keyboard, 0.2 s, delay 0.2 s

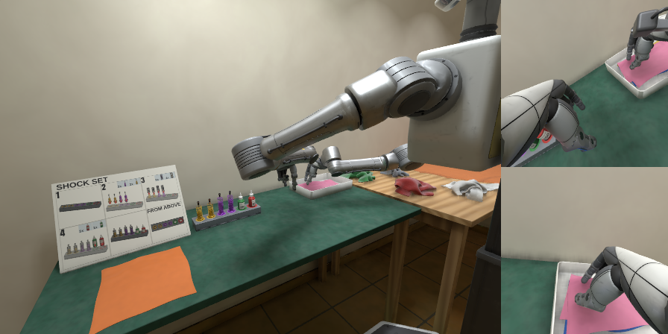R 294 410 1201, -34 93 15, 0 -15 99, 12, tips 15 31 135, 17 71 136, 7 47 81, -11 44 71. L 166 362 1007, 12 99 -4, 44 -9 -89, 38, tips 12 -14 134, 16 -89 135, 7 -47 81, -11 -44 71. Base. Camera 482, -1 25 97, 100 6 0

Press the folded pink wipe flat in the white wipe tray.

R> a6 f11 s3 L> a6 s16
